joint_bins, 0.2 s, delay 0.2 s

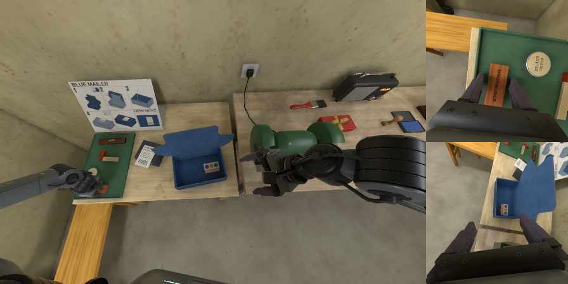R joints 93 57 -82 138 -64 12 -130, 340 -91 369, 1 52 -85, 80 51 32, 94. L joints 66 85 -121 98 -43 -30 19, 226 623 24, -5 38 -92, 99 13 0, 56. Torso joints 761. Base. Camera 220 10 832, 41 7 -91, 16 -99 0

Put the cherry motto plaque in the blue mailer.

128 128 128 128 128 128 128 255 128 128 128 128 128 128 128 67 128 128 128 128
